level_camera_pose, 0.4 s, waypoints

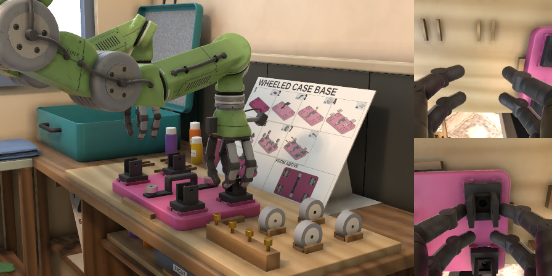R 45 312 1168, 0 100 -1, 52 -1 -85, 34, tips 18 -25 147, 18 25 147, -18 16 144, -18 -17 145. L -168 269 1493, 0 100 0, 53 0 -85, 43, tips 18 30 146, 18 -29 146, -18 -29 146, -18 29 146. Base. Camera 404, 0 19 98, 100 0 0
R511578542500600499552499415034t500500500i500500500m500500500r500500500 L458567623500600500553500415043t500500500i500500500m500500500r500500500 B500500500

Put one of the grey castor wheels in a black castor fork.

R513567538500600499552499415042t500495500i500503500m500512502r500490502
